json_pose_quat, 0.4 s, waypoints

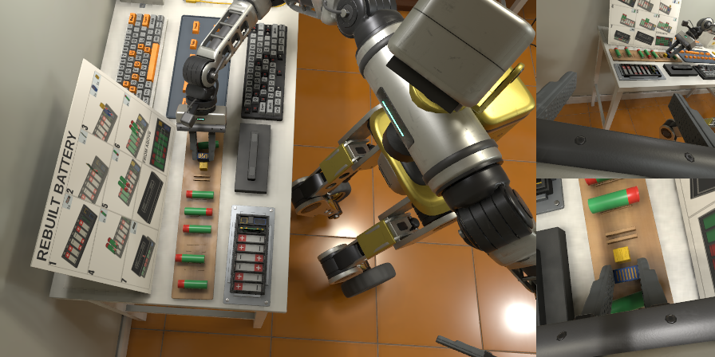R 416 -210 32, 24 52 -82, 91 -42 0, 29. L 224 407 238, 63 -72 -29, -74 -67 4, 110. Base. Camera 499 264 1059, -18 -32 -93, -92 40 4
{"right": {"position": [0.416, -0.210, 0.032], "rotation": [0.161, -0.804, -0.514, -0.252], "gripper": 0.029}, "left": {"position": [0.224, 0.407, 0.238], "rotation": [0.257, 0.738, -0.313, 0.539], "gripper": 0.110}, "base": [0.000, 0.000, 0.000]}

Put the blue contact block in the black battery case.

{"right": {"position": [0.416, -0.210, 0.045], "rotation": [0.162, -0.804, -0.514, -0.252], "gripper": 0.021}}
